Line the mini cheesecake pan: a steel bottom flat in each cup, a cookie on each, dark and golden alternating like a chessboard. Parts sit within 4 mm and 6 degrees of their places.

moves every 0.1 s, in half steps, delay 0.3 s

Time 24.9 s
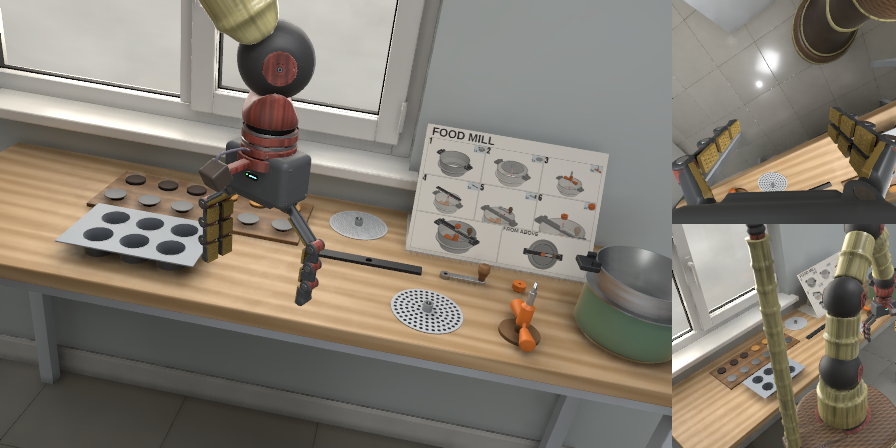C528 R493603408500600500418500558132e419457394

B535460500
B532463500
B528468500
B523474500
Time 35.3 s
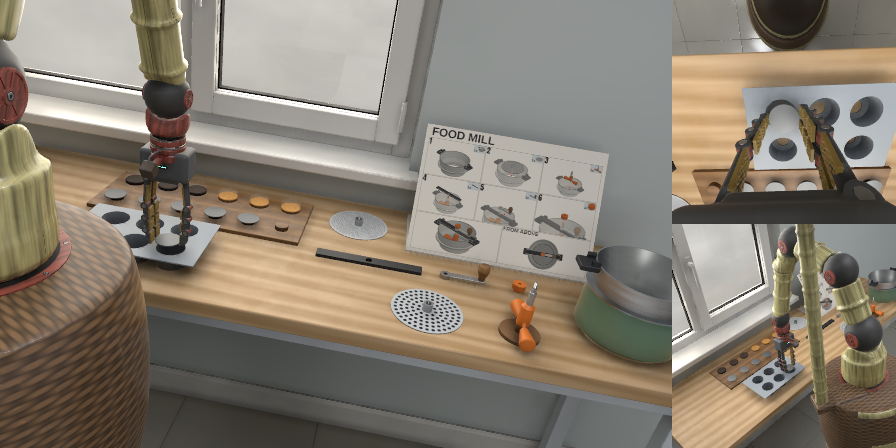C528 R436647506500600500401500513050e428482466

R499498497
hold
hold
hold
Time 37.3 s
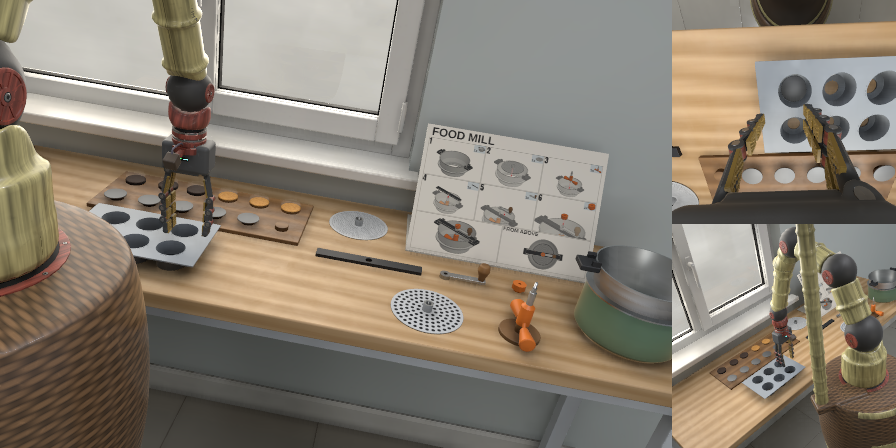C528 R445646517500600499401500513063e432484468

R554496573
R554498573
R552502572
R545508565
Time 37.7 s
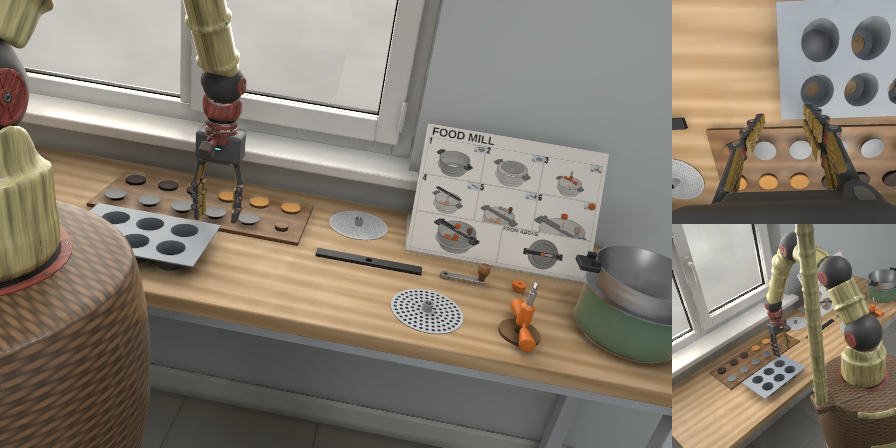C528 R458646536500600499401500513063e440493475

R537512552
R525516531
R514514515
R505510503
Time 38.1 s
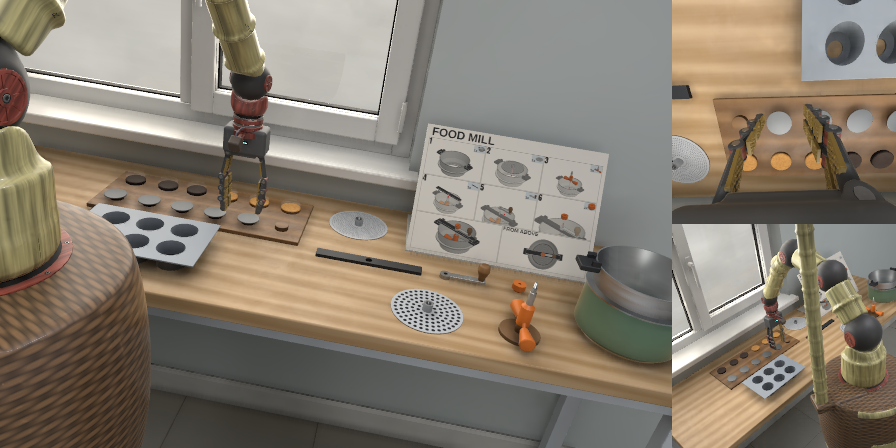C528 R468648550500600499401500513063e445503481

hold
hold
hold
R501512498
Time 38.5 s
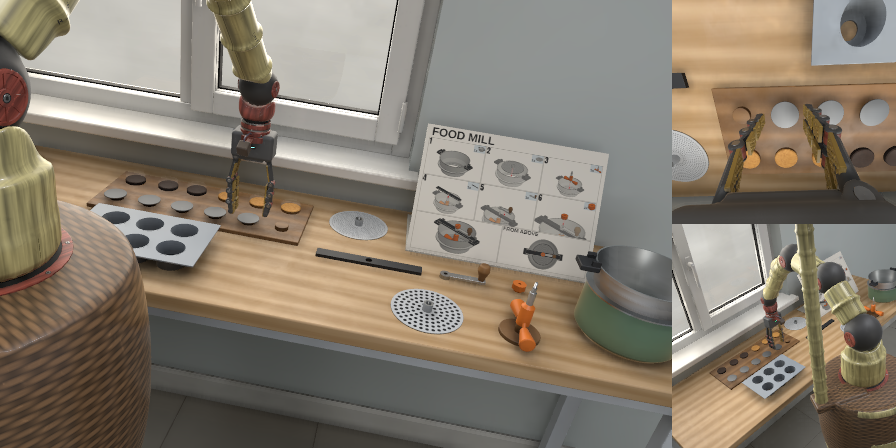C528 R470651553500600499401500513063e446507483

R500524500
R498522499
R498510499
hold
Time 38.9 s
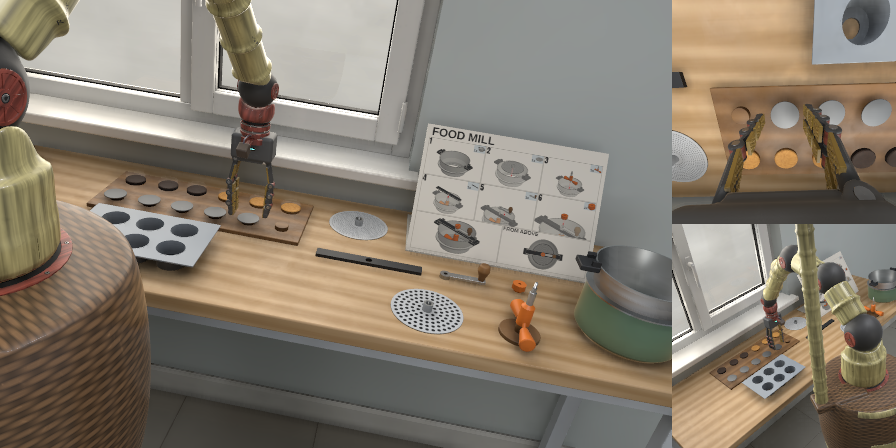C528 R470654553500600499401500513063e446509484

R501498496
hold
hold
R499496497500500500485
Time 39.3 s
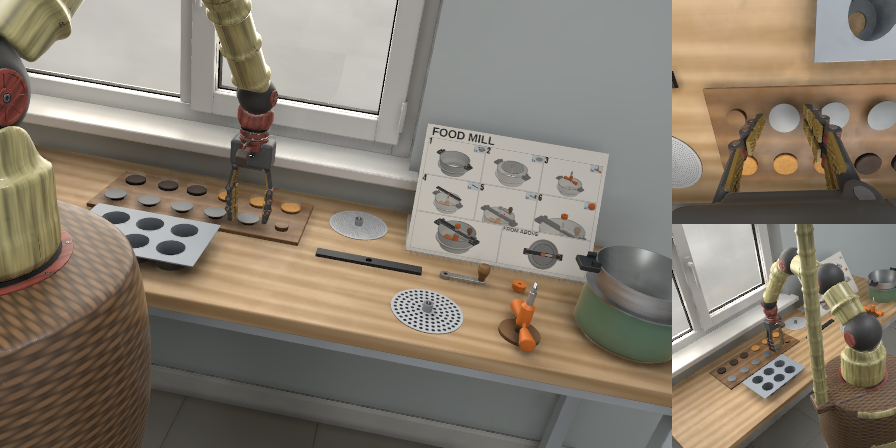C528 R470656553500600500401500513063e446510484

hold
hold
hold
hold
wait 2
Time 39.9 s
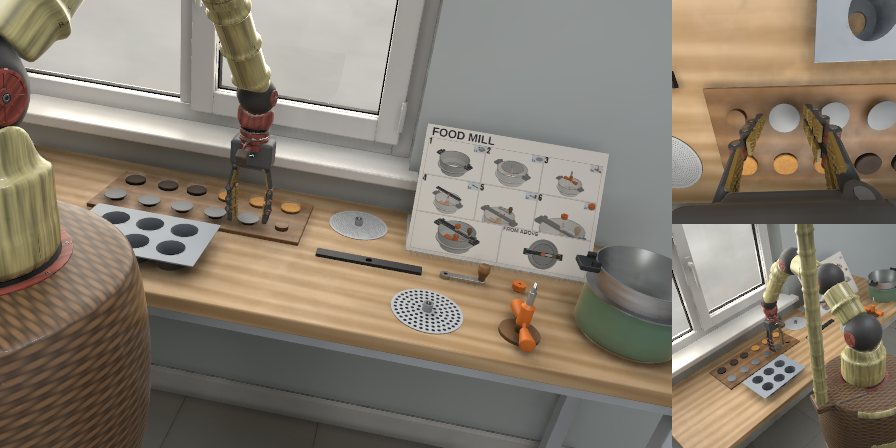C528 R470656553500600499401500513063e446510484

hold
R502494497
R502484497
R498472496
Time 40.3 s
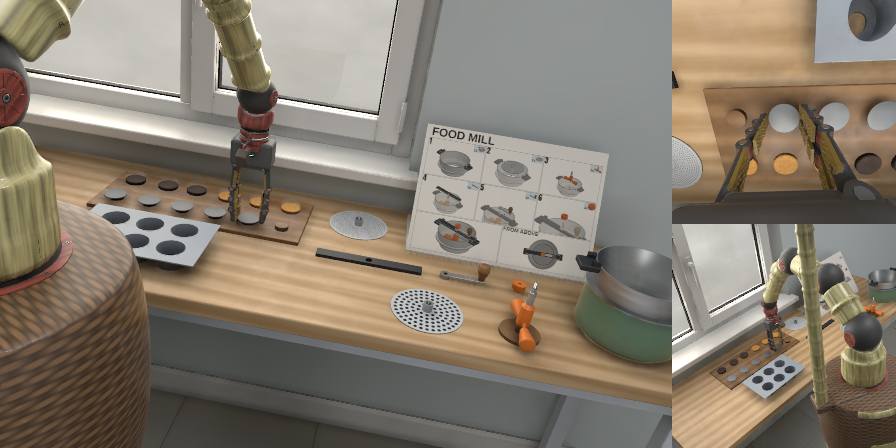C528 R470656553500600499401500513050e446510484

R489456488
R477450474
R457456456
R438472438
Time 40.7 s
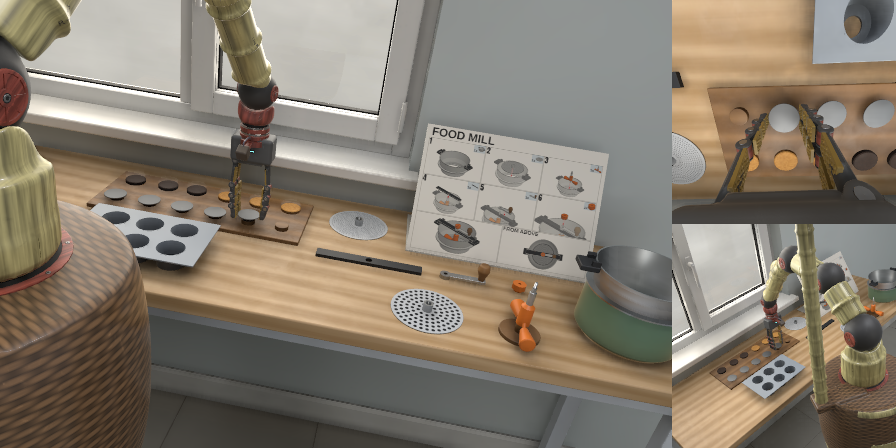C528 R469651552500600500401500513050e445506483

R429484430
R428492428
R433500432
R437504437
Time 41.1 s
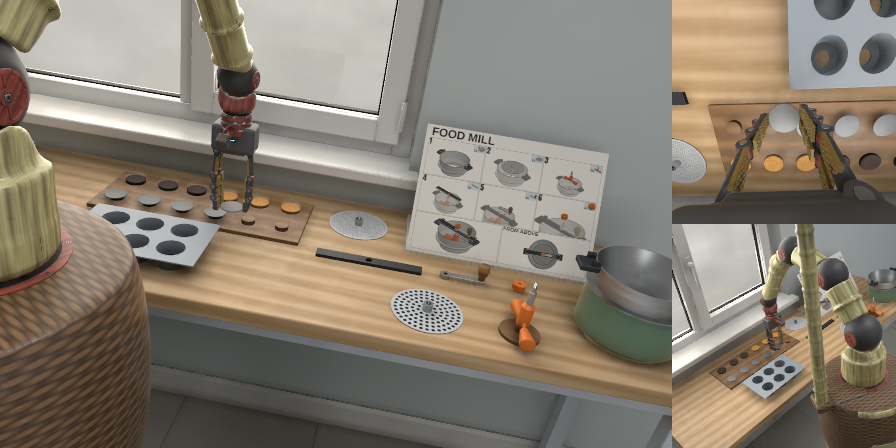C528 R459645543500600500401500513050e440496478

R449510448
R461514458
R475516473
R485516483
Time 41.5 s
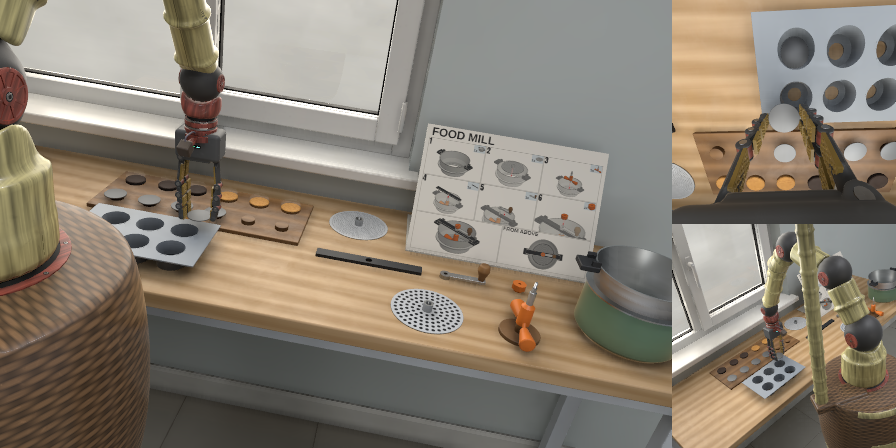C528 R443646528501600500401501513050e431488473

R496510492
R501504496
hold
hold
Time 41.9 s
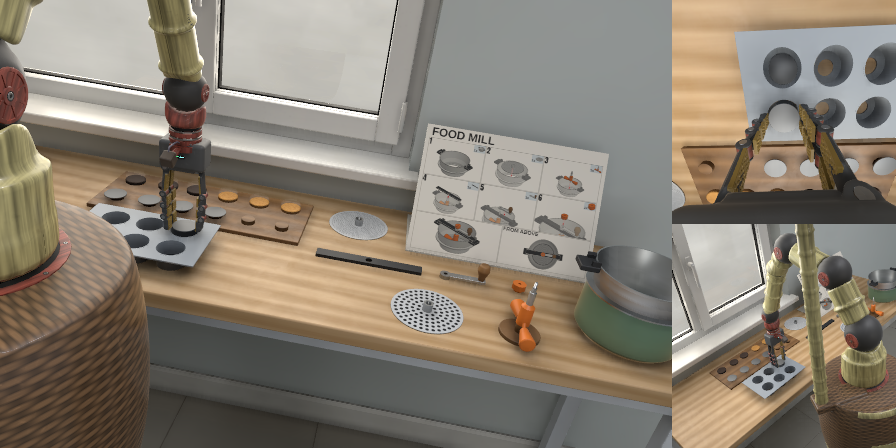C528 R439650524500600500401500513050e429490473

hold
R499496497502500501513
hold
hold
hold
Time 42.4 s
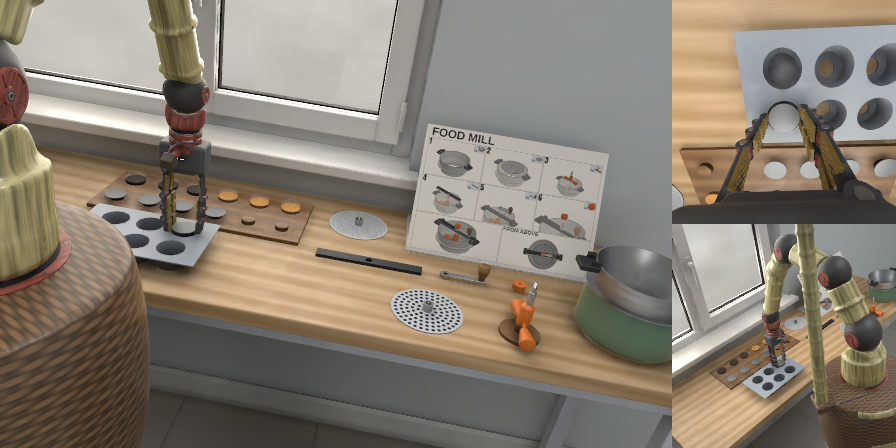C528 R440651524500600500401500513050e430490473

hold
hold
R502492501
R504484505
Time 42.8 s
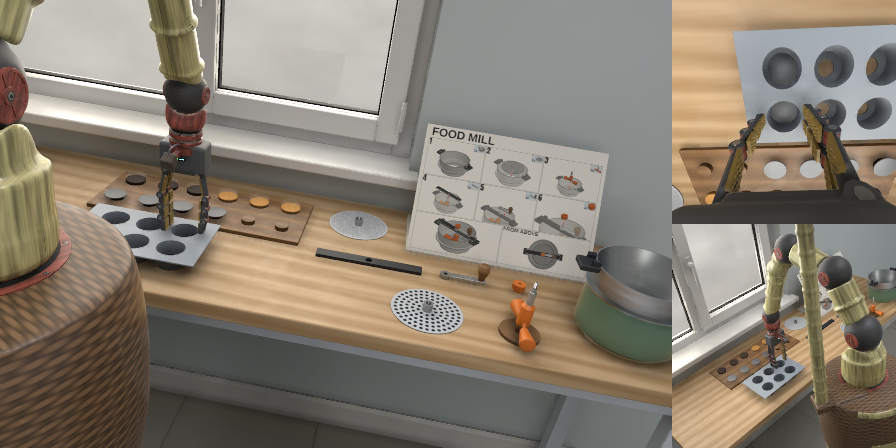C528 R440650524500600500401500513063e430490473

R508478517
R513478533
R521482554
R527488570
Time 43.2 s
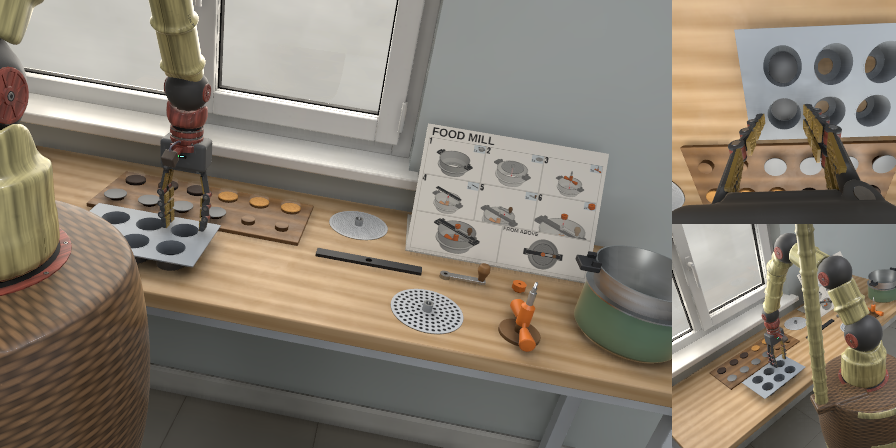C528 R440648526500600500401500513063e430489473

R529494578
R529500581
R528504573
R522510559
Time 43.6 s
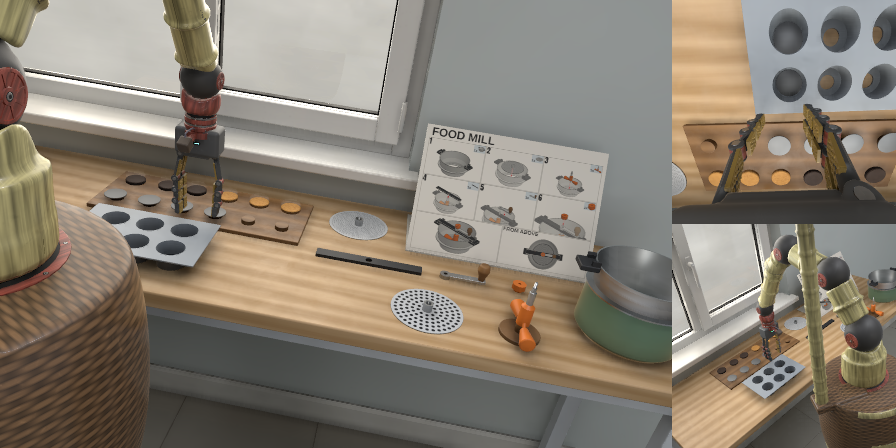C528 R446646541499600500401499513063e432494478

R516516540
R509518523
R504512508
R502504501
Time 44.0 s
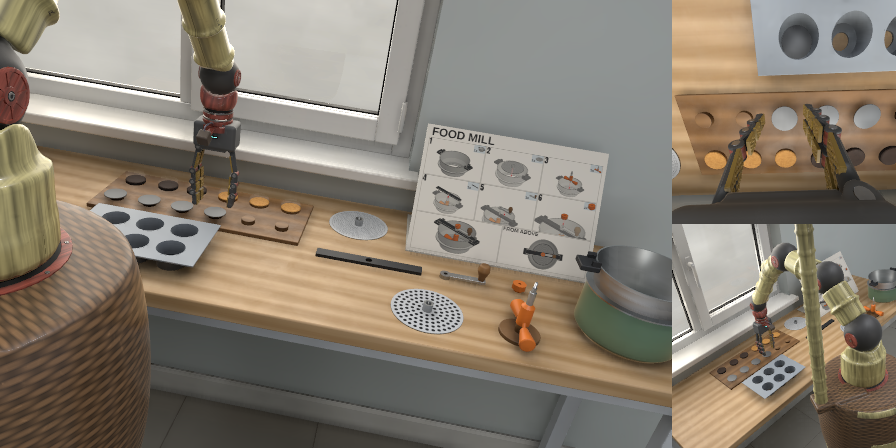C528 R451649555499600499401499513063e435503484

hold
hold
hold
R498510496
